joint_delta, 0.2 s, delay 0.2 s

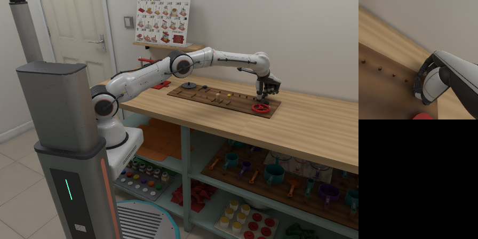R joints 54 65 37 11 53 -56, 639 -644 865, 2 -2 -100, 91 -41 3, 4, tips 24 48 154, 25 84 156, 9 62 93, -14 58 83, -30 58 75. Torso joints 467. Base. Camera -795 -582 1495, 84 25 -48, 27 -96 -3

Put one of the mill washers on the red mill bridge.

R498483512496504504496t500502499i500498499m500502499r499502499l500500499
